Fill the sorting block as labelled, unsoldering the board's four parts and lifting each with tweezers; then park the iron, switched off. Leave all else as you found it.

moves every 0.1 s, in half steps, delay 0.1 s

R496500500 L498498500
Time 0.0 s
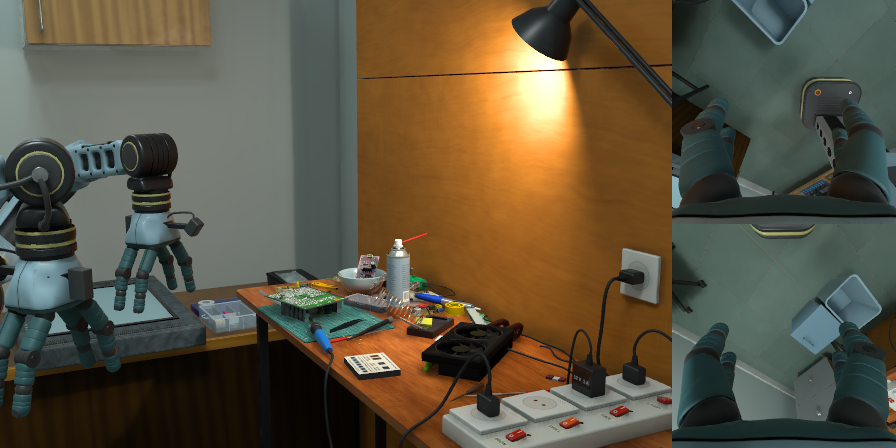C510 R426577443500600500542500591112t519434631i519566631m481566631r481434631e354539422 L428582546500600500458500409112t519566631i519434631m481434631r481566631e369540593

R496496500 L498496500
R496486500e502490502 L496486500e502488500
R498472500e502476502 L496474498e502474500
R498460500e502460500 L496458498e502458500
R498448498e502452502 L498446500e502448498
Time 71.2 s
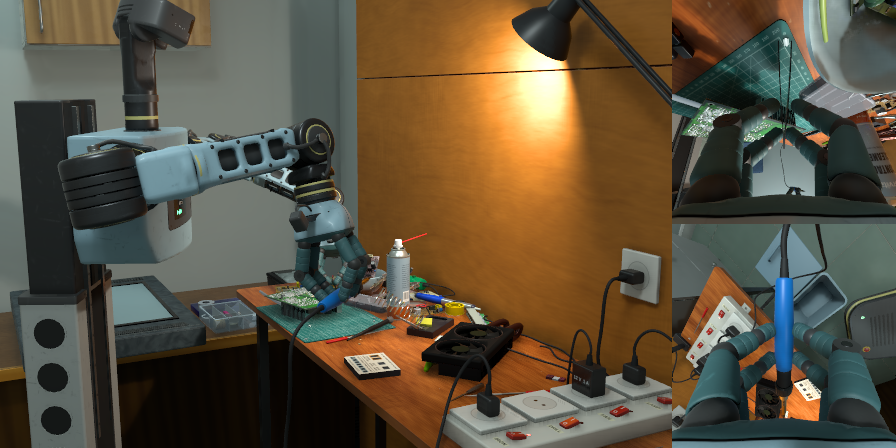C510 R501575520521596483409526533013t518486631i519515630m481515630r481485630e429532483 L498619703503582442599492494009t519514631i519488632m481492630r481508631e426542736

Lm500506498r500492496
Lt500498500i500502499m500507497r500492496
Rt501525487i499461472r499539470 Lt500497500i500503499m500508496
hold
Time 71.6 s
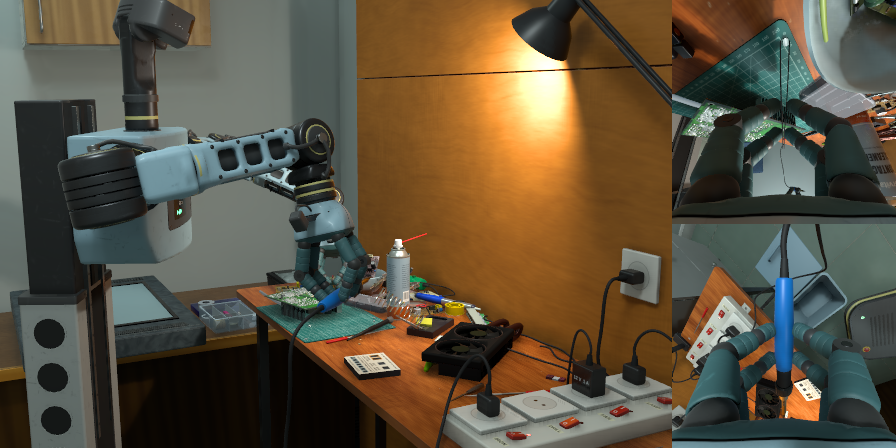C510 R501575520521596483409526533013t518486631i519515630m481515630r481485630e429532483 L498619703503582442599492494004t519510631i519489631m481492631r481508630e426542736

hold
hold
L497478508
L496460514
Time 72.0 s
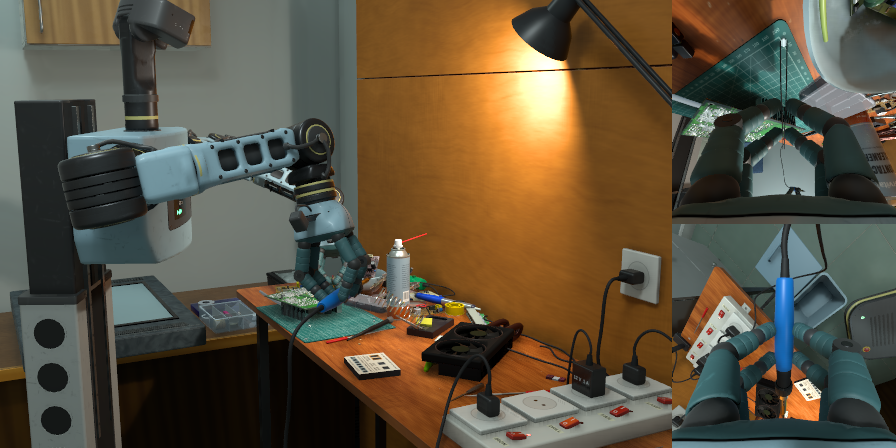C510 R501575520521596483409526533013t519486631i519515630m481515630r481485630e429532483 L498619703503582442599492494003t519509631i519490631m481492631r481508630e426542736

L497462512
L497480506500502500500
hold
hold
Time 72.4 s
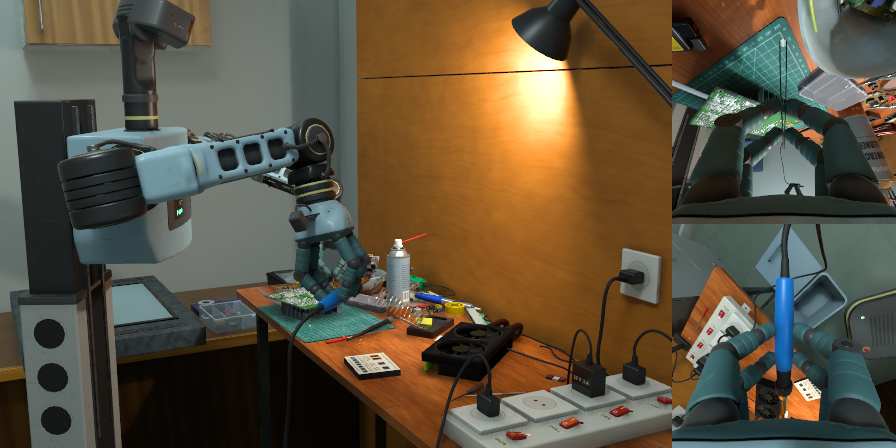C510 R501575520521596483409526533013t519486631i519515630m481515630r481485630e429532483 L497613705503582443599492494003t519509631i519490631m481492631r481508630e424541736

hold
hold
L485474476500510500500
L472450448500522502500
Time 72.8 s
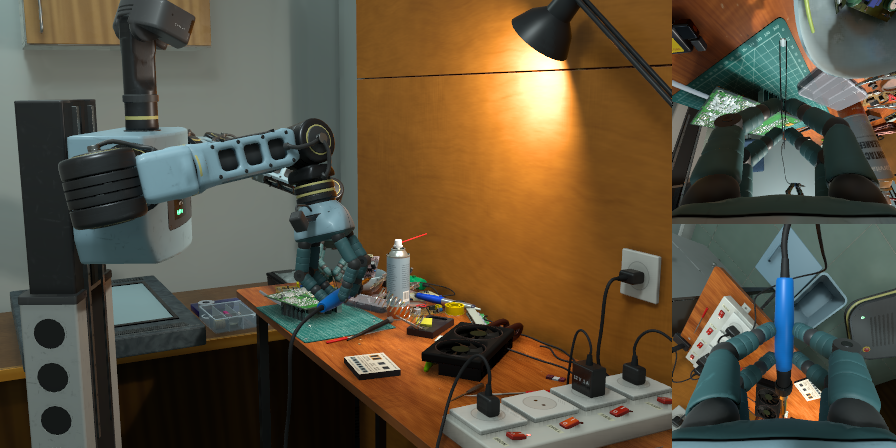C510 R501575520521596483409526533013t519486631i519515630m481515630r481485630e429532483 L498613705503582442599492493003t519509631i519490631m481492631r481508630e424541736

L468438410500532502500
L474444382500538502500
L482456361500542502500
L489464354500542504500
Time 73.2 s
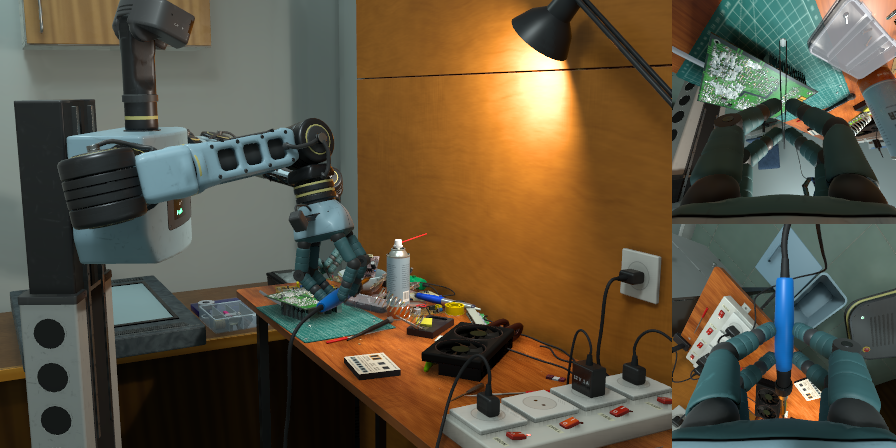C510 R501575520521596483409526533013t519486631i519515630m481515630r481485630e429532483 L493605692493582443597492477003t519509631i519490631m481492631r481508630e424540736

L493474350500544504500e593510479
L497478351500544504500e609508466
L500484349500544502500
L502488349502544502500
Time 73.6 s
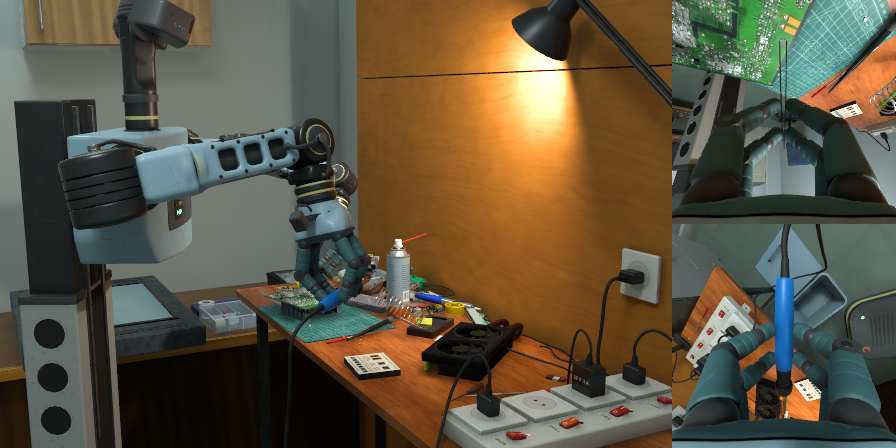C510 R501575520521596483409526533013t519486631i519515630m481515630r481485630e429532483 L491600666477582448588495453003t519509631i519490631m481492631r481508630e438542733

L504492347502544502500
L506496348500544502500
L510500348500542500500
L510506348500542500500e608506370
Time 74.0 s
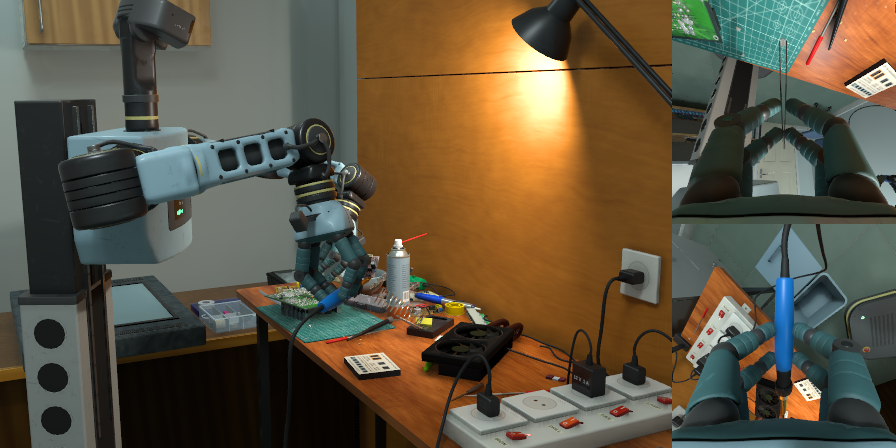C510 R501575520521596483409526533013t519486631i519515630m481515630r481485630e429532483 L492598640462582457572497430003t519509631i519490631m481492631r481508630e461544719

L512512348500542500500e596506352
L515518351500542500500e580514336
L519530357502540500500e559520326
L521542370502538500500
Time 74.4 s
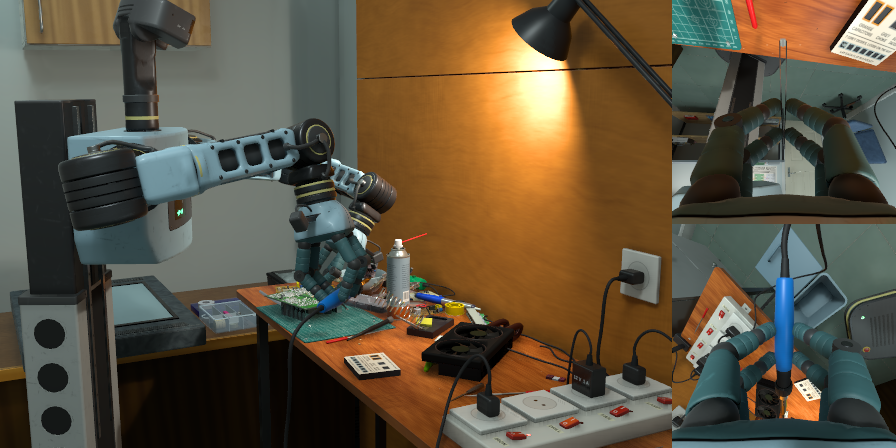C510 R501575520521596483409526533013t519486631i519515630m481515630r481485630e429532483 L494600614451582470551499414003t519509631i519490631m481492631r481508630e479546694

L520554400500532498500
L514560433498526498500
L502556466
L492544485500506496500
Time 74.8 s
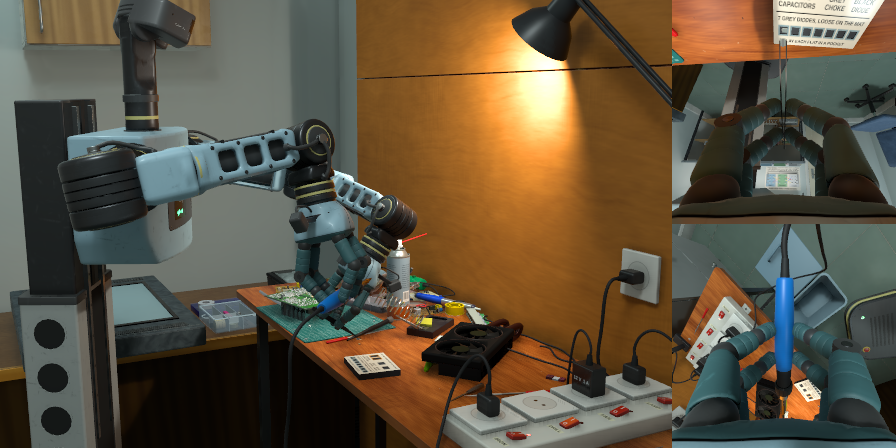C510 R501575519521596483409526533013t519486631i519515630m481515630r481485630e429532483 L497608594444581482531500405003t519509631i519490631m481492631r481508630e483551666

hold
L494510499500500498500
hold
hold
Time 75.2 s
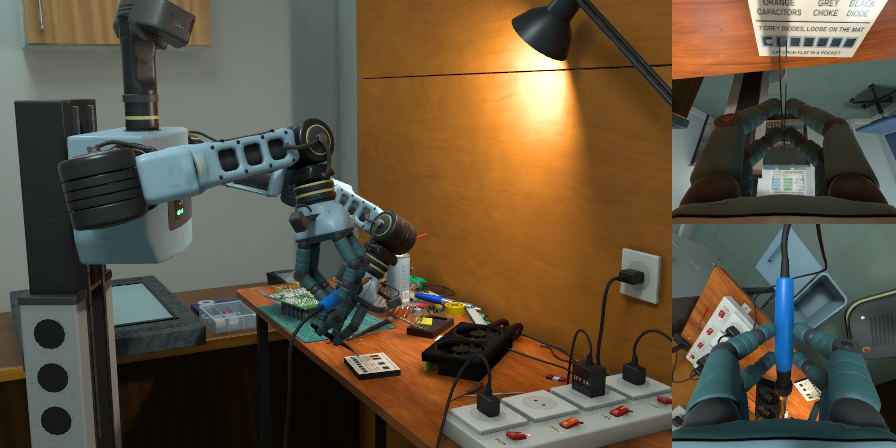C510 R501575520521596483409526533013t519486631i519515630m481515630r481485630e429532483 L496614592445582484528500404003t519509631i519490631m481492631r481508630e482553662

hold
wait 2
L498498504
L495498505
hold
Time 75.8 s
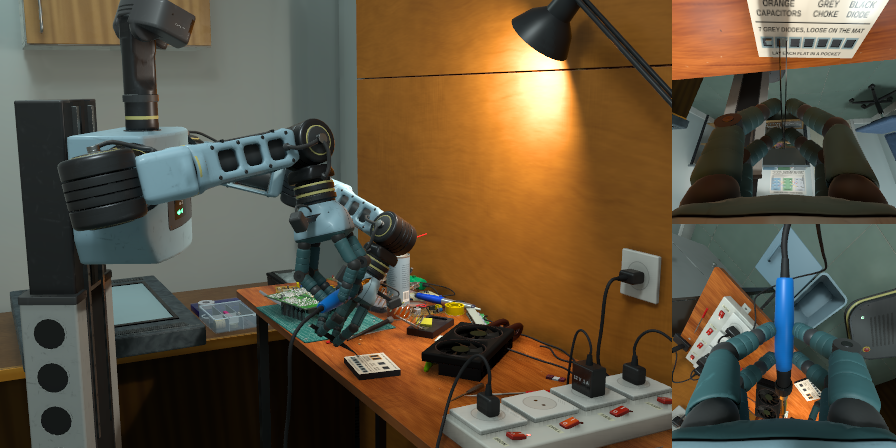C510 R501575519521596483409526533013t519486631i519515630m481515630r481485630e429532483 L496614592445582484528500404003t519509631i519490631m481492631r481508630e482553662

L498500504
hold
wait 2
L494504501
Rt499524487 L490510499
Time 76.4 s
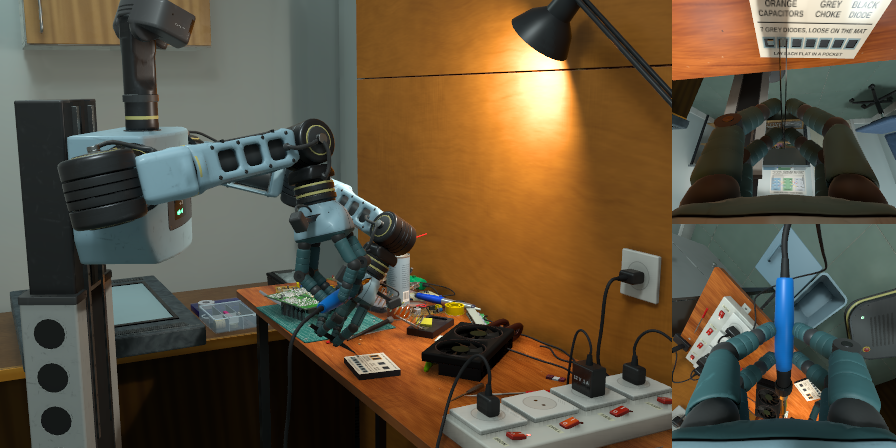C510 R501575519521596483409526533013t519486631i519515630m481515630r481485630e429532483 L496614593445582484528500404003t519509631i519490631m481492631r481508630e482553662

L490512499
L490510499
hold
hold
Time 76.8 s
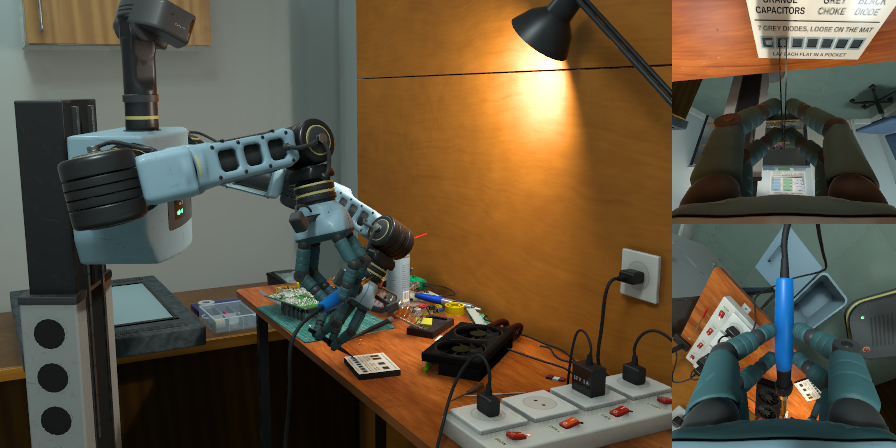C510 R501575519521596483409526533013t518486631i519515630m481515630r481485630e429532483 L495616592445582484528500404003t519509631i519490631m481492631r481508630e482554662

hold
Lt500503500i500499500m500502500r500498500
Lt500506499i500496500m500504499r500497500
Lt500505498i500496499m500505498r500495499
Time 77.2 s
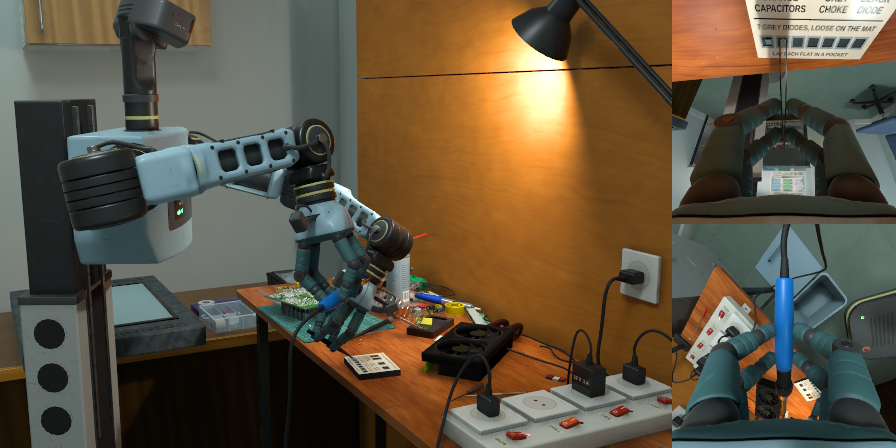C510 R501575519521596483409526533013t518486631i519515630m481515630r481485630e429532483 L495617592445582484528500404005t519510631i519489631m481491631r481508631e482554662

Lt500506500m500508497r500493498
Lt500502501i500499500r500492497
Lm500508496
Li500501501
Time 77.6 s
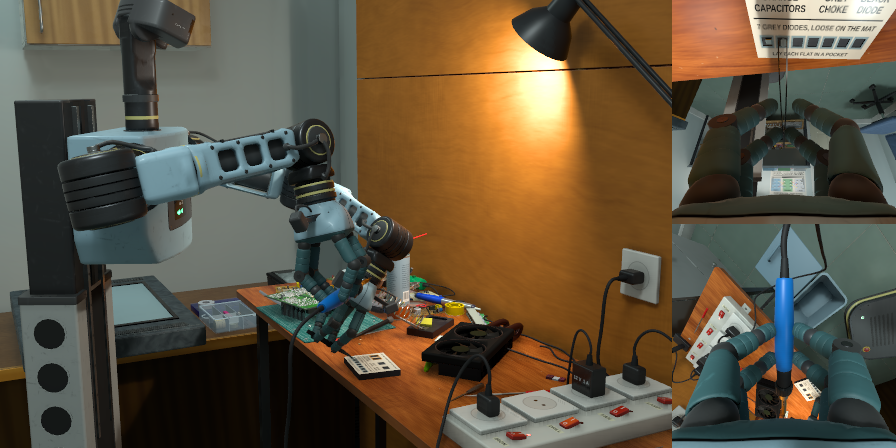C510 R501575519521596483409526533013t518486631i519515630m481515630r481485630e429532483 L495617592445582484528500404014t519516631i519486631m481492631r481508631e482554662

hold
hold
hold
L505486505
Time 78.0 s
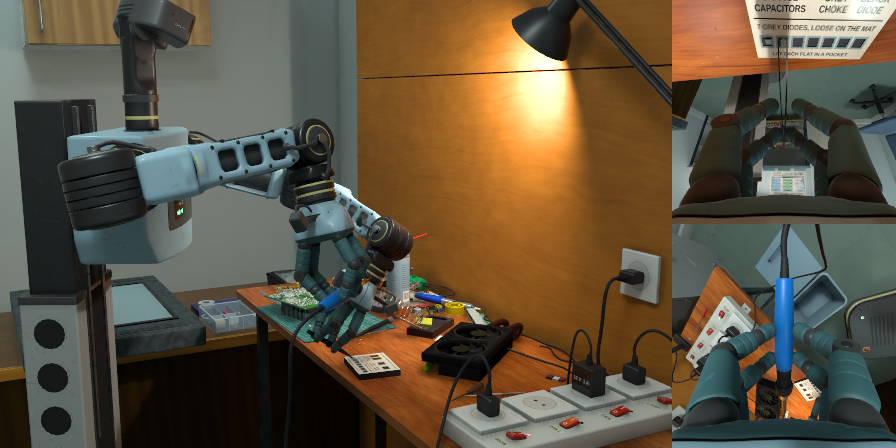C510 R501575519521596483409526533013t518486631i519515630m481515630r481485630e429532483 L495617592445582484528500404012t519515631i519487632m481492631r481508631e482554662

L515472510
L518456516500498500500
L513452530500494500500
L487458563500486500500
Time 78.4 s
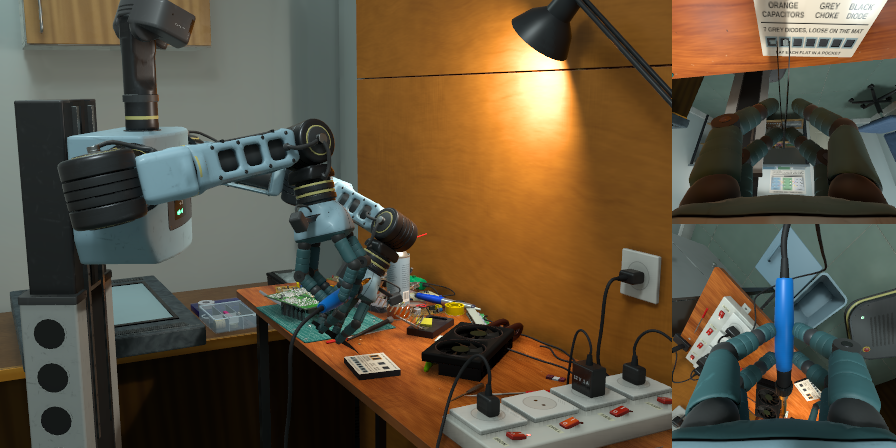C510 R501575519521596483409526533013t518486631i519515630m481515630r481485630e429532483 L497612594445582483529500404012t519515631i519487632m481492631r481508631e482553663

L458472598500480500500
L433488625500474500500
L422500634498470500500
L419510625500470502500
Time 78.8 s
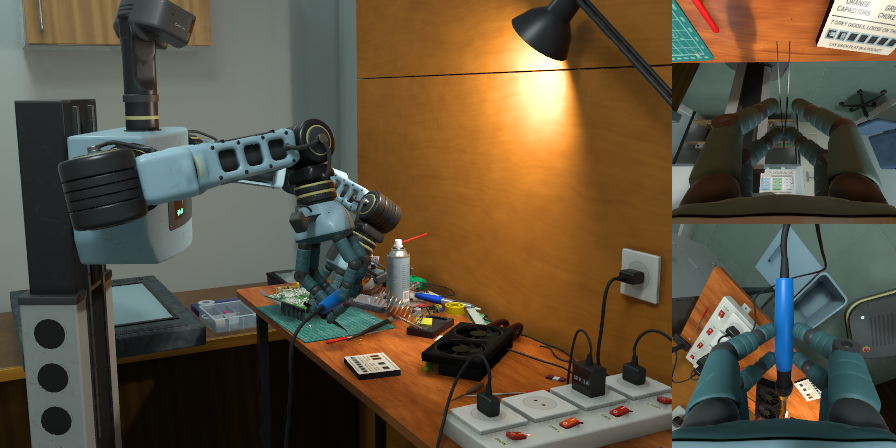C510 R501575520521596483409526533013t518486631i519515630m481515630r481485630e429532483 L491607610449583476541499409012t519515631i519487632m481492631r481508631e481550684

L423518610500474504500
L432526581500480504500
L445528554500484504500e453500561
L465522528
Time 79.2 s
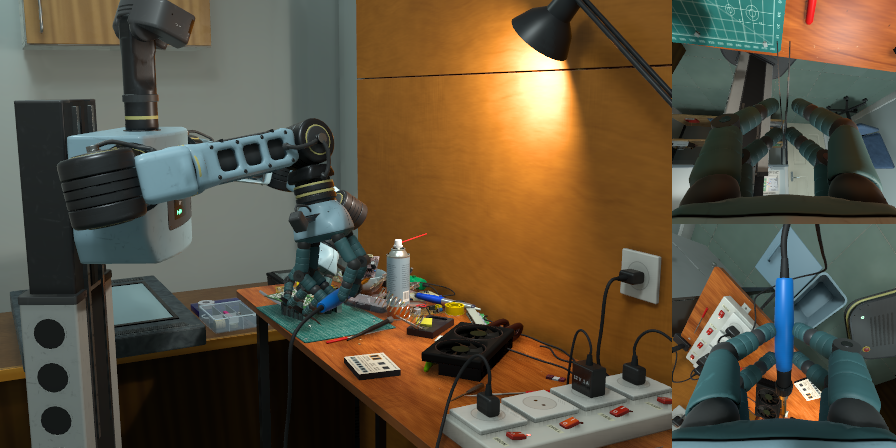C510 R501575520521596483409526533013t518486631i519515630m481515630r481485630e428532483 L478611628453582468555498416012t519515631i519487632m481492631r481508631e469550710

hold
hold
hold
hold
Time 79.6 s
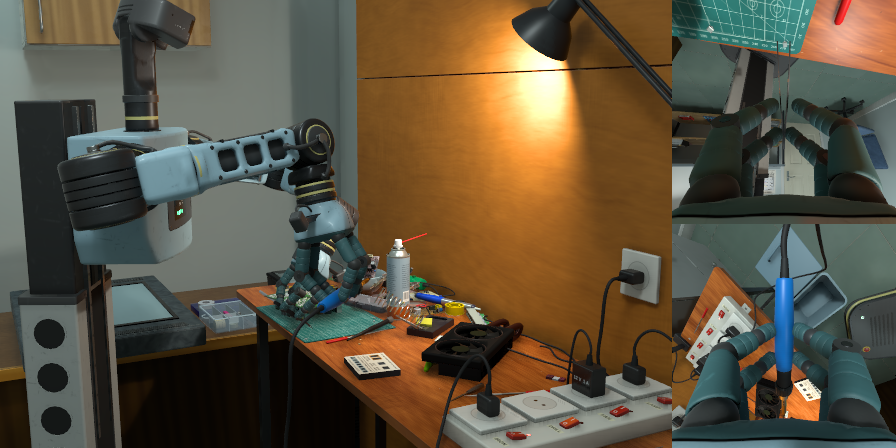C510 R501575519521596483409526533013t518486631i519515630m481515630r481485630e429532483 L475613630453582466557499418012t519515631i519487632m481492631r481508631e465549714

L493512491502492500500
L488526482502484500500
L486532480502484500500
L488528484500488498500
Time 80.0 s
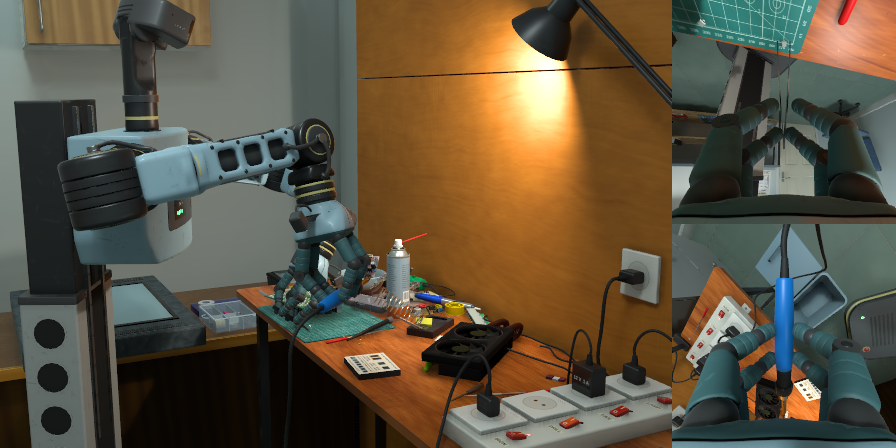C510 R501575520521596483409526533013t518486631i519515630m481515630r481485630e429532483 L474616628455582465562500421012t519515631i519487632m481492631r481508631e466550713

L491516491
L494508497
hold
hold
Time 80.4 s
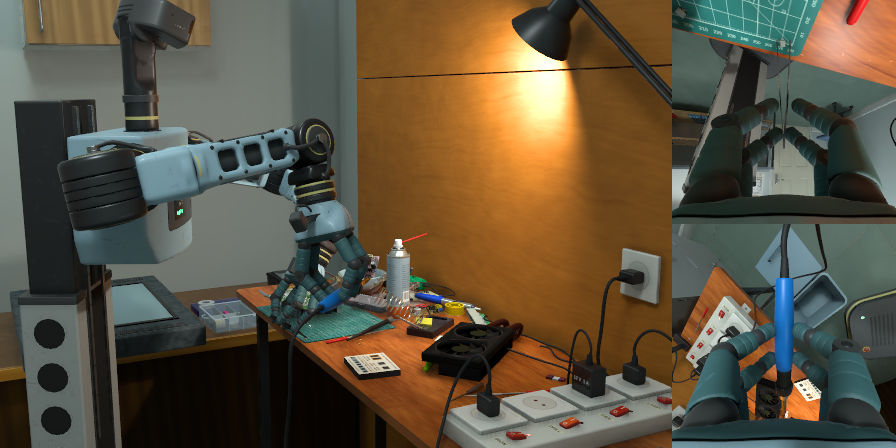C510 R501575520521596483409526533013t518486631i519515630m481515630r481485630e429532483 L473619626457582463565500424012t519515631i519487632m481492631r481508631e466552713

hold
Lt500494499i500503499m500503499r500497498
Lt500494500m500504499
Lm500506498
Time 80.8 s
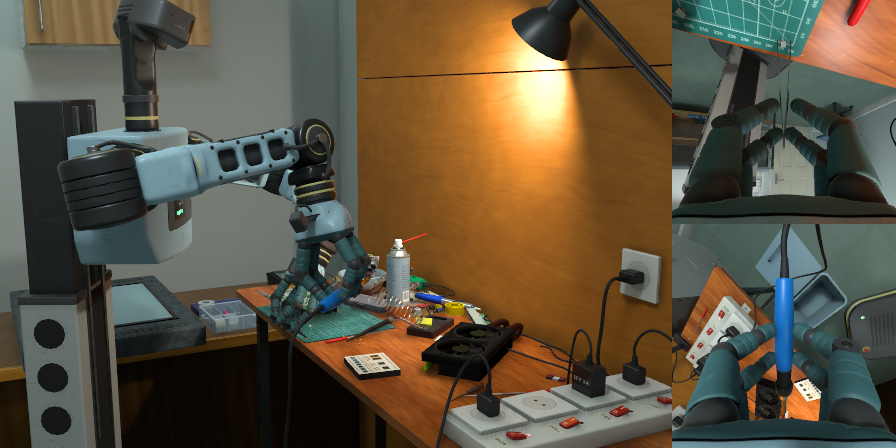C510 R501575520521596483409526533013t518486631i519515630m481515630r481485630e429532483 L473619626457582463565500424008t519513631i519488631m481492631r481509631e465552713

Li500502500m500508497r500495497
Lt500498499i500503500m500508496r500493497
Lt500498499i500504500m500508496r500492496
hold
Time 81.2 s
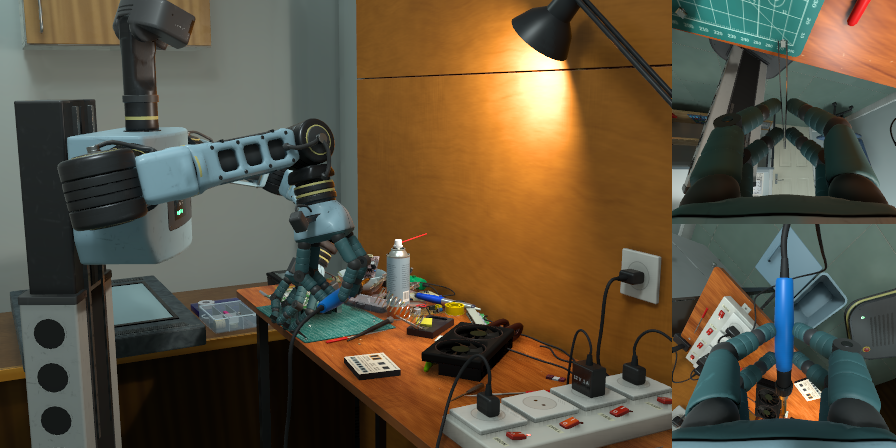C510 R501575520521596483409526533013t518486631i519515630m481515630r481485630e429532483 L473619626457582463565500424003t519510631i519490631m481493630r481509631e465552713

hold
hold
hold
hold
L498500500
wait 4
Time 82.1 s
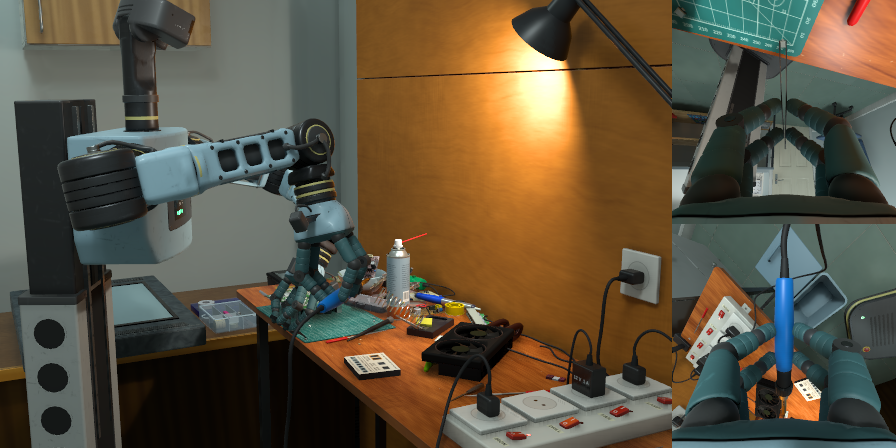C510 R501575520521596483409526533013t518486631i519515630m481515630r481485630e429532483 L473619626457582463565500424003t519509631i519490632m481493630r481509630e466552713

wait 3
L504478504
L509460509
L507462509
hold
hold
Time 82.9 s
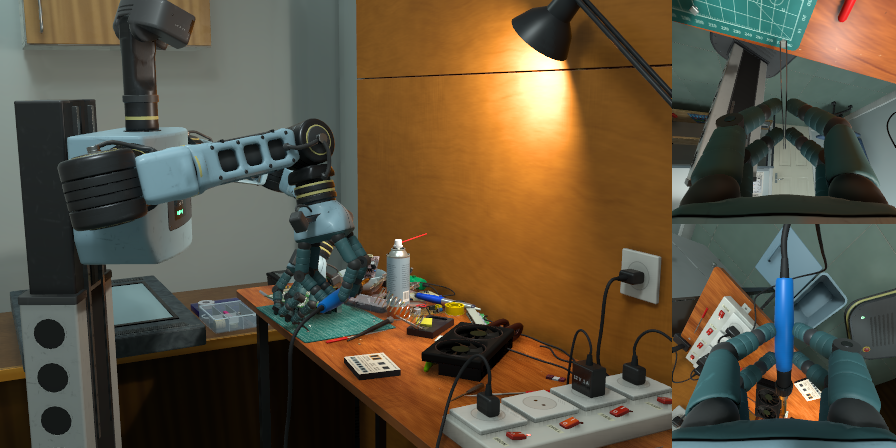C510 R501575520521596483409526533013t518486631i519515630m481515630r481485630e429532483 L474614627457582463565500424003t519510631i519490632m481493630r481509630e465550714

hold
L526496481500510502500
Rt500524488 L555494460500518502500
L579492429500528500500
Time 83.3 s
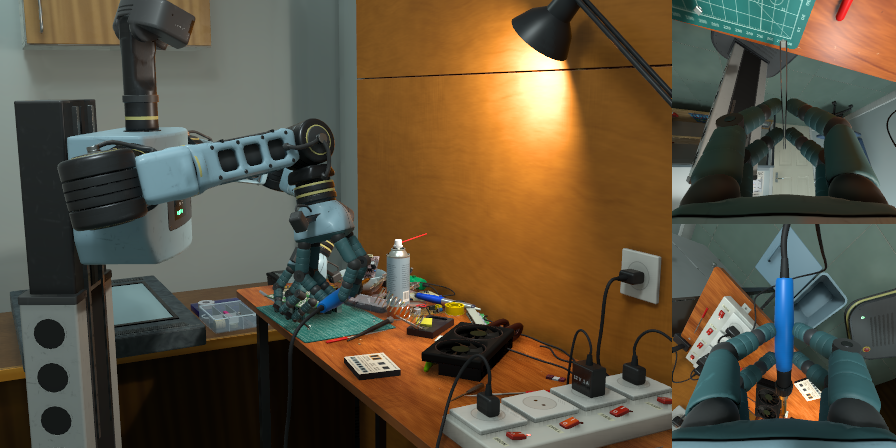C510 R501575520521596483409526533013t518486631i519515630m481515630r481485630e429532483 L475613627456582464564500423003t519509631i519490632m481493630r481509630e466550713

L584494405500532500500
L581492389500534498500
L574494384498534498500
L563494389498532498500
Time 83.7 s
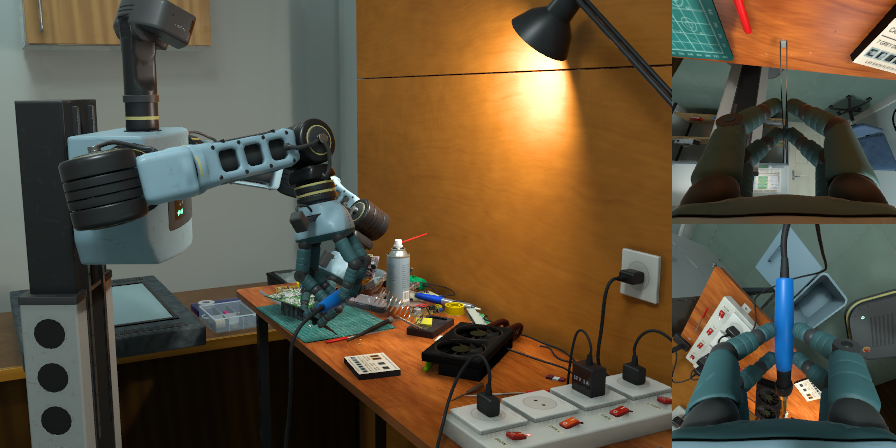C510 R501575520521596483409526533013t518486631i519515630m481515630r481485630e429532483 L490612612449581473548501412003t519510631i519491632m481493630r481509630e479552691

L550496401498528498500
L525500422498522498500
L505506444500514496500
L490516469500508496500
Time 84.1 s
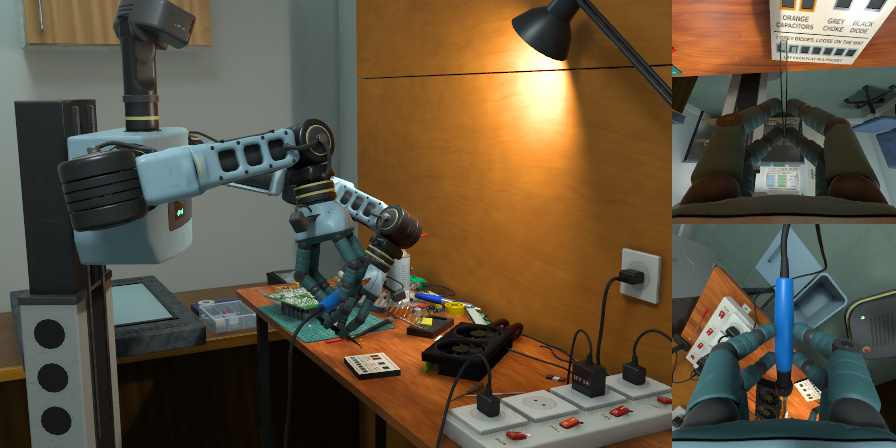C510 R501575519521596483409526533013t518486631i519515630m481515630r481485630e429532483 L499612594444581482531501405003t519509631i519491632m481493630r481509630e482553663

L486520486
L486516496
hold
hold
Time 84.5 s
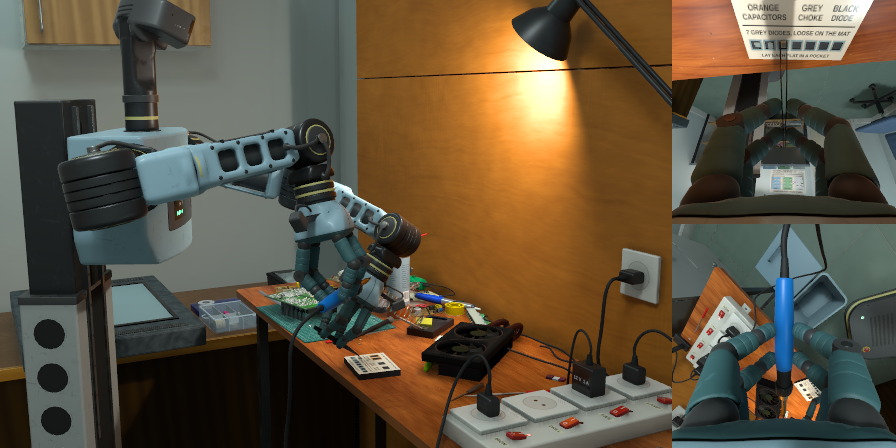C510 R501575519521596483409526533013t518486631i519515630m481515630r481485630e429532483 L498615590444582484528501404003t519509631i519491632m481493630r481509630e481554657

hold
L494502501
L490506501498500498500
L488510501
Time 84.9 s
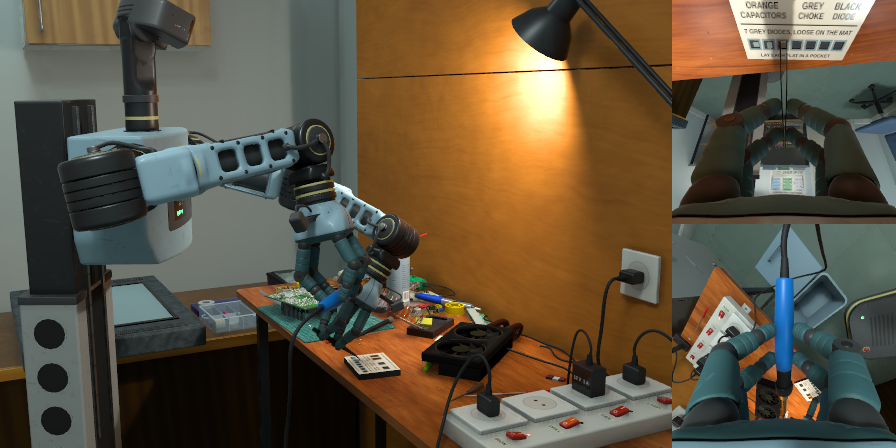C510 R501575519521596483409526533013t518486631i519515630m481515630r481485630e429532483 L497615589445582484528500404003t519509631i519491632m481493630r481509630e481554658

L490508499
L494506499
hold
hold
